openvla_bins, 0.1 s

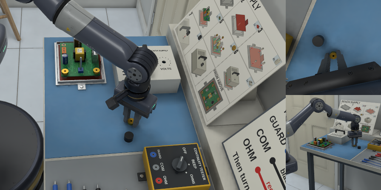R -33 73 1099, -12 65 75, -86 -45 25, 20. Base. Camera 886, 13 -65 -74

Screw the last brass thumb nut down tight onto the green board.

128 128 128 128 128 128 0 128 128 128
